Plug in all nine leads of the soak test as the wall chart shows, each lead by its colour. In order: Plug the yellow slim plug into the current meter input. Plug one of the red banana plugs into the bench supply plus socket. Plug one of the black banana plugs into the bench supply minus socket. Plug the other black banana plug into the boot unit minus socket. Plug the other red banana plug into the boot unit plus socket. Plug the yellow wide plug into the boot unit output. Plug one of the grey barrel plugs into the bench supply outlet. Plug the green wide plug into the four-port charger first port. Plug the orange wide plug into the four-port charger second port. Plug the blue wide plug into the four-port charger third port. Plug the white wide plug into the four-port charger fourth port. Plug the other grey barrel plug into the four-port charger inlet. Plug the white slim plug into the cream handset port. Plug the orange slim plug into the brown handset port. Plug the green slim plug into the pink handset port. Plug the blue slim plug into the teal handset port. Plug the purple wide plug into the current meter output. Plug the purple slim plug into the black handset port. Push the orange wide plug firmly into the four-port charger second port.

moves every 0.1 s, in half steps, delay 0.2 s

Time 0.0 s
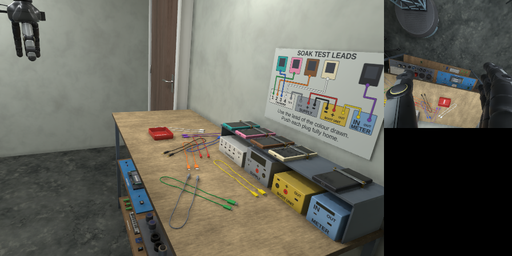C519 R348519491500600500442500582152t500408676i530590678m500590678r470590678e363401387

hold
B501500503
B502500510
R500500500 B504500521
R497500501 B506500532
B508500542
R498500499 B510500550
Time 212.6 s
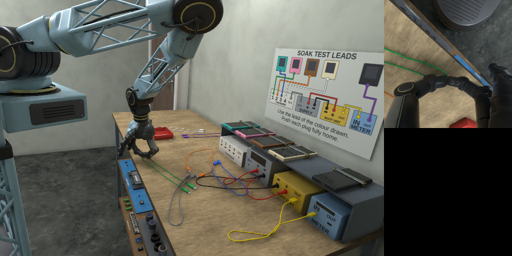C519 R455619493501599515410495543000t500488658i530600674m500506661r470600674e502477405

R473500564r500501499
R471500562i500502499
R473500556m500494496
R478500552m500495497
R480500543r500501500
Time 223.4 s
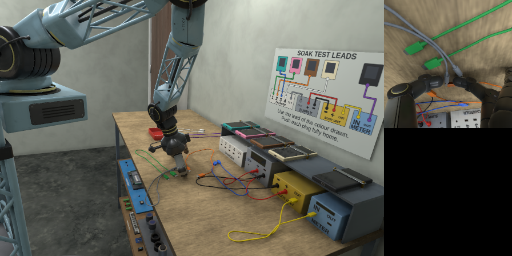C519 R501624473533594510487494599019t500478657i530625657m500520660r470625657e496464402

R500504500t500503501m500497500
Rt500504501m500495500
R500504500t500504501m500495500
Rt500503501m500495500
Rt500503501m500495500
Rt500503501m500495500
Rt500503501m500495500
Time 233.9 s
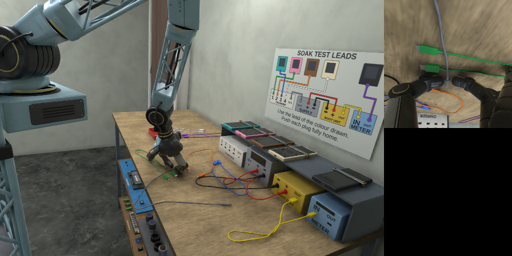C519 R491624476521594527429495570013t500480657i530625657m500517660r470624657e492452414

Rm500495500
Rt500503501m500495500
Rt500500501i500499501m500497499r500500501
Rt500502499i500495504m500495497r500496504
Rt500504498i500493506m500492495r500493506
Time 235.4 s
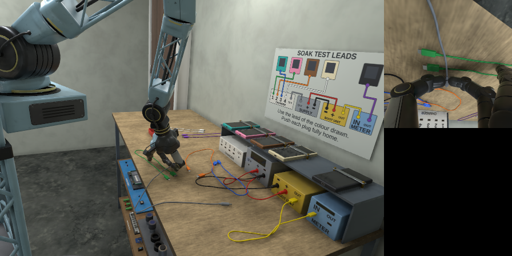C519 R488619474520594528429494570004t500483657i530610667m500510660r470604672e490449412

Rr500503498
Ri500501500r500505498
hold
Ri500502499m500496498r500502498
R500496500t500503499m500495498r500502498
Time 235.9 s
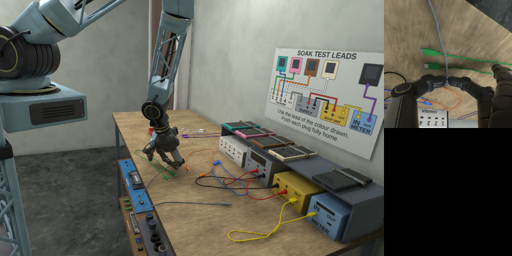C519 R488618473520594528429495570003t500483658i530606670m500510660r470606671e488446412

R500480500t500505497i500498501m500492496r500499500e484480495
R502460498t500506497i500494503r500495503e468456495
R513438487500502500500i500492504m500491495r500492504e446430494
R528426472i500492504r500492504
R548436454500502500500t500507496m500490494r500494503
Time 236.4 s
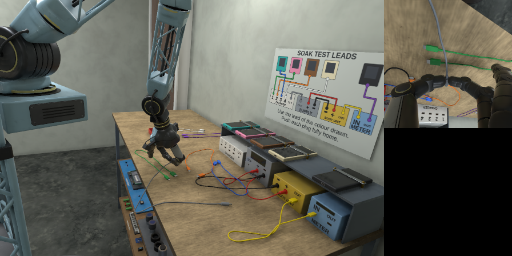C519 R488612473521594528429495570003t500483658i530603672m500510660r470603672e485442411

R563456437500504502500t500508495i500496502m500488493
R576476430502508502500t500509495m500486492r500497501
R580488426502510502500t500506496i500497501m500491495r500497501
R582496430500512500500i500498501r500498501
R587502441500514500500
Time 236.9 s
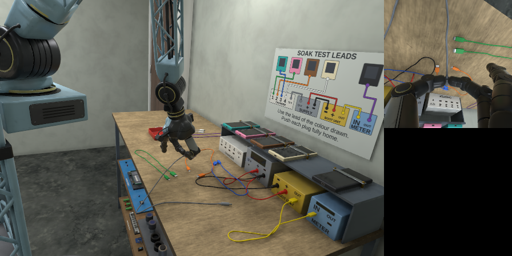C519 R503600459521594527433494574003t500483658i530596676m500510660r470595676e470427405

R594506457500514500500t500507496m500490495
R600510476500514500500t500506496m500491495
R602514504500514500500t500507496m500490495r500501500
R596520532500514500500i500501500
R584522557500512500500t500508495m500488493
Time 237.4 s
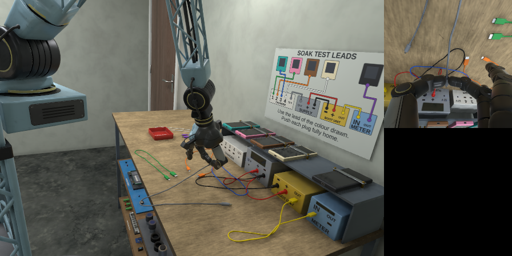C519 R528601447523594525442493581003t500483658i530594676m500510660r470594676e472430401

R568524574498510500500t500509495m500486492
R556528581498508498500t500510494m500485491
R546534578500506498500t500512493m500483489
R546538556500504498500t500513492m500481488
R545536536e528540550
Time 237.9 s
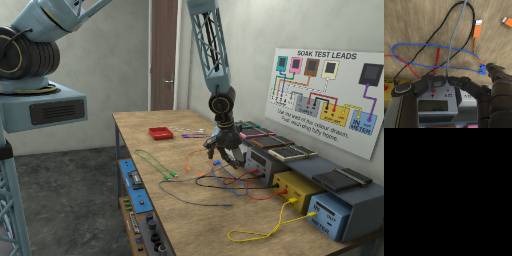C519 R547608464525594523450492586003t500483658i530595676m500510660r470595676e483438420

R538526521e521532536
R529516514i500499500e514522521
R516508505t500511493m500483489r500499500e507512509
R508502503t500508495i500499500m500488493r500498500e504504502
Rt500506496i500499500m500491495e500500498
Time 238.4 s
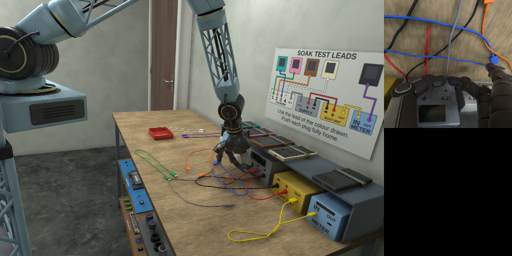C519 R557615471525594523451492587003t500484658i530594676m500510661r470595676e490448433

hold
Ri500501500r500501500
hold
hold
hold
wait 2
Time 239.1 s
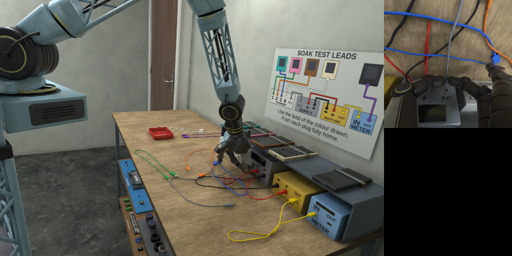C519 R558615472526594523451492587003t500484658i530595676m500510661r470594676e490448432

R498502502502498496500
R498504504505496492500
R500502502504496494500t500507496
Rt500506496
hold
hold
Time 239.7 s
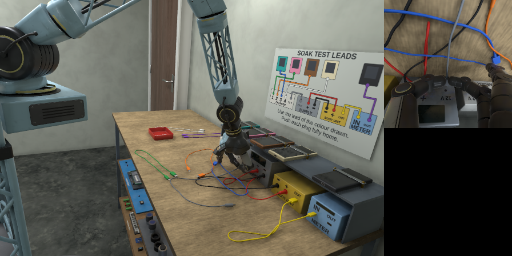C519 R557615472528592526448492585003t500484658i530595676m500510661r470594677e491449426

R500500498
hold
hold
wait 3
R504498502
R510496503
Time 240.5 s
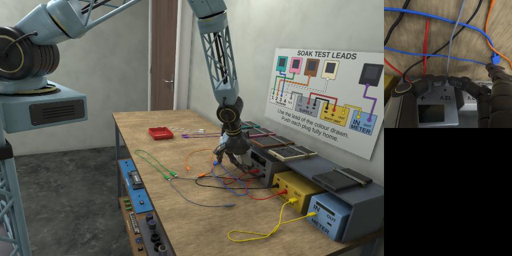C519 R557615472528592526448492585003t500484658i530595676m500510661r470594677e491450426

R514494503
R514496505
R509498507
R509502507
R510504505
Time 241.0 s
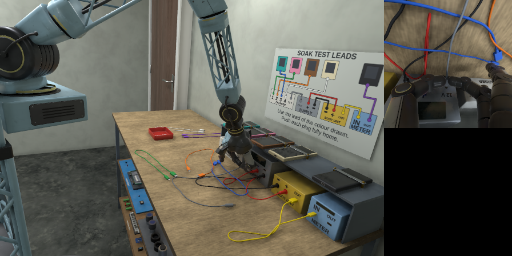C519 R560615473528592526448492585003t500484658i530595676m500510661r470594677e491450428

R510506505
R508504505500500498500
R508504505t500507496m500489494r500501500
Rt500508495m500487492
Rt500509495m500485491
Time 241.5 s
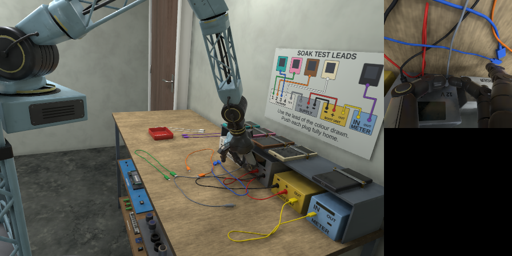C519 R562615474529592526449492585003t500484658i530595676m500510661r470594676e492451429

Rt500510494m500483489
Rt500511493m500481488
Rt500512493m500480487r500499500
hold
R504500500500500504500
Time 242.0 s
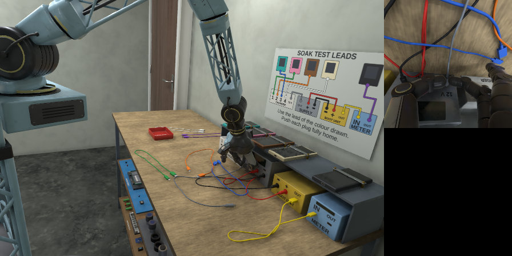C519 R562616474529592526449493585003t500484657i530595676m500511661r470595676e492451429

R502498500498500506500
R504496502498498506500
R506496502498498504500
R508498505
R510500505
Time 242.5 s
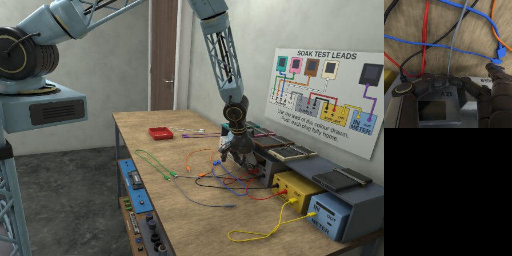C519 R562615474526594525448492585003t500485657i530595676m500511662r470595676e491450434

hold
hold
R504500504
R504500506
Rt500510494m500479485
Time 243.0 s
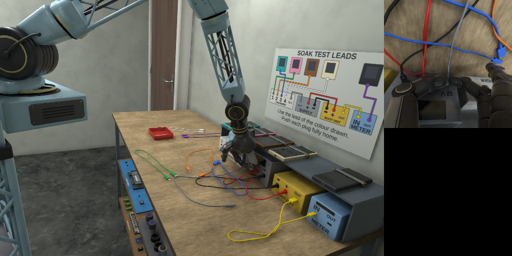C519 R563615474525594524448492585003t500485657i530595676m500511662r470595676e492450435

R502500506500502500500
hold
R504500506
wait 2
R502500506t500505497m500489493
R502500504t500501500m500499500
R500500500t500499500m500501500
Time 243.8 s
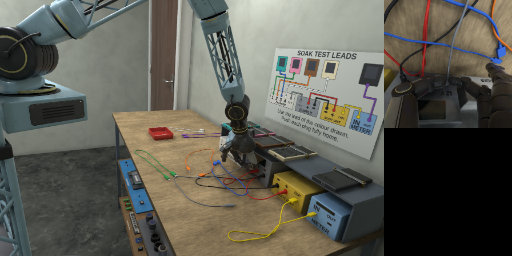C519 R563615475525594524448492585003t500485657i530595676m500511662r470595676e491450435

R498500498
R492502495498502500500t500498500m500502500
R484502495494502502500m500502500
R484506497492502501500t500494500i500502499m500505500r500502499
R488506501494500502500i500516492m500506499r500515492
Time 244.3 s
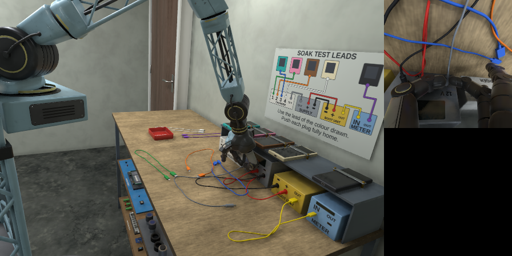C519 R562615474526594524448493585005t500484657i530595676m500512662r470594676e491450435

R494506498t500498500i500517491r500517491
Ri500516490m500502499r500516490
Rt500501501i500512491m500500499r500515489
Rt500501501i500512491r500513491
Ri500509492
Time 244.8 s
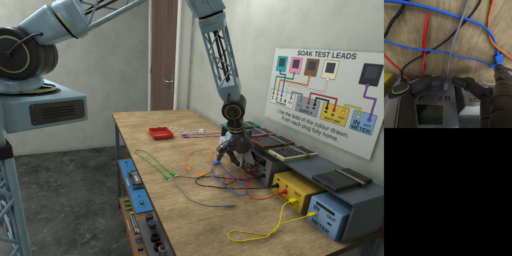C519 R559616474525595520448496585015t500480657i530611668m500518661r470610668e490449440

Ri500506495r500505496
hold
hold
R498504498t500503500m500496500
R498506498t500505500m500495500
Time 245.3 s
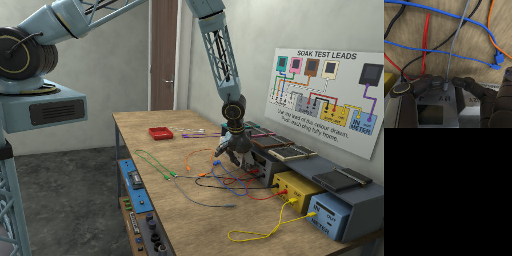C519 R559616473525595520448496585013t500481658i530625657m500517660r470624657e490449440

Rm500495500
R500502500t500504500m500495500
Rt500504500m500495500
R502500502m500495500
R502496502498500502500t500501499m500497498
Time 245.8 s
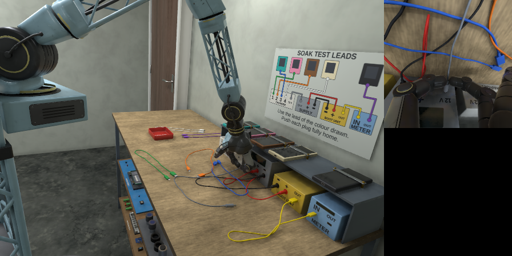C519 R559617473525595520448496585001t500486658i530625657m500511660r470624657e491450440

R502494504496500504500t500503498i500497502m500494496r500496504
R505496506i500495504r500493506
R507498507i500495504m500494497
R512498503i500493506
R514498505i500493505r500496503
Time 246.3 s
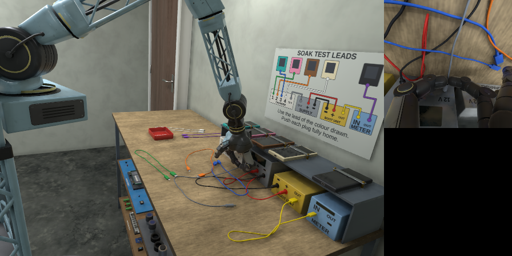C519 R559617474523596518448496586000t500487658i530621660m500510660r470620661e490449444

R513498507500500500500
R515498509
R519496510i500499501r500497502
R521496512
hold
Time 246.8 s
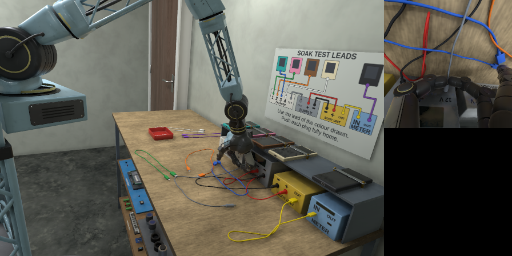C519 R560617474522596518449496586000t500487657i530613666m500509660r470615665e490450445

hold
hold
hold
R515498507
R516500505
hold
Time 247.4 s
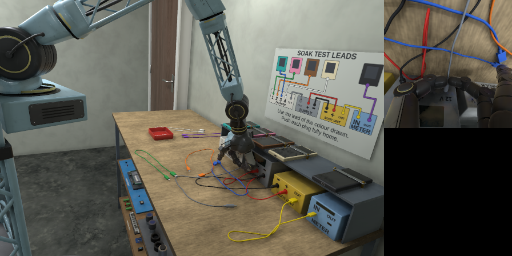C519 R561617474522596518449496586000t500487657i530613667m500510660r470613666e490451445

hold
hold
R512498505t500501500i500501499m500496498
R508498505t500496500i500505496m500503499r500505496
R506498502t500490501i500510492m500510500r500510492
R502498500t500489502i500511491m500512501r500511491
